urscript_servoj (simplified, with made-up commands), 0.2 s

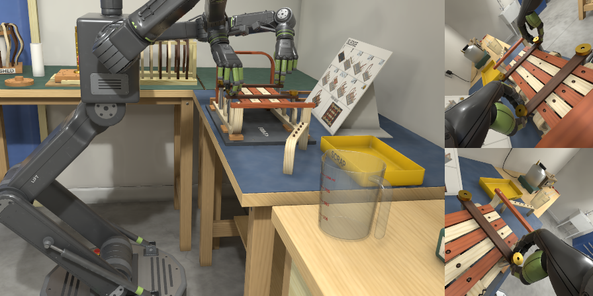R joints 132 14 -119 116 109 -95 158, 374 -113 972, -1 0 -100, 31 -95 0, 20, tips 16 30 123, 24 65 125, 6 66 125, -10 40 63, -21 40 57. L joints 93 15 -79 47 119 -87 -68, 575 52 973, 0 0 -100, 20 98 0, 20, tips 14 -30 124, 24 -65 125, 6 -65 125, -10 -40 63, -21 -39 57. Torso joints 341. Base. Camera 108 -1483 1264, 17 93 -33, 99 -17 4
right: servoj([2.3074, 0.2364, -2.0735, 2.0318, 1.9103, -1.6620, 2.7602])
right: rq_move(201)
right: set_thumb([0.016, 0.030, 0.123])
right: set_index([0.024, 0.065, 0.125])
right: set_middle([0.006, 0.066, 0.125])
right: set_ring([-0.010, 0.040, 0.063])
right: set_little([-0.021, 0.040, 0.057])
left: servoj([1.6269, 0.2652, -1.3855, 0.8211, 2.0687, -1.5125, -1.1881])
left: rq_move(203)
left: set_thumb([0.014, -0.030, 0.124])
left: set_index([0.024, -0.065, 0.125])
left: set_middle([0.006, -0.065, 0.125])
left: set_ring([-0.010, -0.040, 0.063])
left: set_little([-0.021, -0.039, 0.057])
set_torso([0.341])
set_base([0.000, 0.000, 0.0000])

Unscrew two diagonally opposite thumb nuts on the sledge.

right: servoj([2.3284, 0.3018, -2.0425, 2.1533, 1.7603, -1.6057, 2.5866])
right: rq_move(241)
right: set_thumb([0.015, 0.036, 0.122])
right: set_index([0.024, 0.063, 0.124])
right: set_middle([0.006, 0.063, 0.123])
right: set_ring([-0.010, 0.041, 0.061])
right: set_little([-0.020, 0.040, 0.056])
left: servoj([1.6492, 0.3941, -1.4489, 1.0716, 2.0252, -1.2897, -0.8368])
left: rq_move(242)
left: set_thumb([0.016, -0.044, 0.120])
left: set_index([0.023, -0.057, 0.123])
left: set_middle([0.006, -0.057, 0.123])
left: set_ring([-0.010, -0.040, 0.060])
left: set_little([-0.020, -0.039, 0.056])
set_torso([0.339])
set_base([0.000, 0.000, 0.0001])
